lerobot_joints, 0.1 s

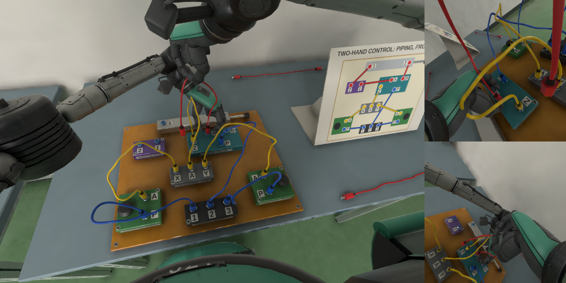R joints 102 48 -82 126 68 -71 54, 445 -37 1085, 8 4 -100, 88 47 9, 0, tips 17 39 107, 19 52 108, 6 45 63, -10 43 56, -22 42 51. L joints 78 2 -83 44 115 -78 -69, 485 -84 871, -23 4 -97, 32 95 -4, 30, tips 15 -24 124, 24 -69 125, 6 -69 126, -10 -41 65, -22 -39 59. Torso joints 272. Base. Head -11 49. Camera 117 -15 1316, 57 -13 -81, -20 -98 2
{"right_j1.pos": 102.3, "right_j2.pos": 48.2, "right_j3.pos": -82.3, "right_j4.pos": 126.0, "right_j5.pos": 67.5, "right_j6.pos": -71.3, "right_j7.pos": 54.2, "right_grip.pos": 0, "right_thumb_x.pos": 17.4, "right_thumb_y.pos": 39.0, "right_thumb_z.pos": 107.3, "right_index_x.pos": 19.1, "right_index_y.pos": 52.0, "right_index_z.pos": 108.2, "right_middle_x.pos": 6.3, "right_middle_y.pos": 44.8, "right_middle_z.pos": 62.9, "right_ring_x.pos": -10.1, "right_ring_y.pos": 42.8, "right_ring_z.pos": 55.6, "right_little_x.pos": -21.9, "right_little_y.pos": 41.9, "right_little_z.pos": 50.8, "left_j1.pos": 78.2, "left_j2.pos": 1.9, "left_j3.pos": -83.3, "left_j4.pos": 44.5, "left_j5.pos": 115.0, "left_j6.pos": -78.5, "left_j7.pos": -68.9, "left_grip.pos": 31, "left_thumb_x.pos": 14.8, "left_thumb_y.pos": -24.3, "left_thumb_z.pos": 124.3, "left_index_x.pos": 23.7, "left_index_y.pos": -69.1, "left_index_z.pos": 125.1, "left_middle_x.pos": 6.1, "left_middle_y.pos": -68.7, "left_middle_z.pos": 125.5, "left_ring_x.pos": -9.8, "left_ring_y.pos": -40.7, "left_ring_z.pos": 65.2, "left_little_x.pos": -21.8, "left_little_y.pos": -39.4, "left_little_z.pos": 59.1, "t1.pos": 271.9, "forward.pos": 0.0, "left.pos": 0.0, "turn_left.pos": 0.0, "pan.pos": -11.4, "tilt.pos": 48.8}

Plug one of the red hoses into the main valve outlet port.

{"right_j1.pos": 102.2, "right_j2.pos": 48.3, "right_j3.pos": -82.3, "right_j4.pos": 126.0, "right_j5.pos": 67.6, "right_j6.pos": -71.3, "right_j7.pos": 54.2, "right_grip.pos": 0, "right_thumb_x.pos": 18.4, "right_thumb_y.pos": 47.0, "right_thumb_z.pos": 103.2, "right_index_x.pos": 20.3, "right_index_y.pos": 45.3, "right_index_z.pos": 104.3, "right_middle_x.pos": 6.3, "right_middle_y.pos": 44.6, "right_middle_z.pos": 63.0, "right_ring_x.pos": -10.6, "right_ring_y.pos": 42.1, "right_ring_z.pos": 56.0, "right_little_x.pos": -21.5, "right_little_y.pos": 41.7, "right_little_z.pos": 51.4, "left_j1.pos": 78.6, "left_j2.pos": 0.3, "left_j3.pos": -83.0, "left_j4.pos": 41.2, "left_j5.pos": 115.0, "left_j6.pos": -79.2, "left_j7.pos": -69.8, "left_grip.pos": 31, "left_thumb_x.pos": 14.8, "left_thumb_y.pos": -24.4, "left_thumb_z.pos": 124.3, "left_index_x.pos": 22.9, "left_index_y.pos": -68.8, "left_index_z.pos": 125.1, "left_middle_x.pos": 6.0, "left_middle_y.pos": -68.8, "left_middle_z.pos": 125.5, "left_ring_x.pos": -9.8, "left_ring_y.pos": -40.8, "left_ring_z.pos": 65.1, "left_little_x.pos": -21.7, "left_little_y.pos": -39.5, "left_little_z.pos": 59.5, "t1.pos": 271.9, "forward.pos": 0.0, "left.pos": 0.1, "turn_left.pos": 0.0, "pan.pos": -11.3, "tilt.pos": 48.8}
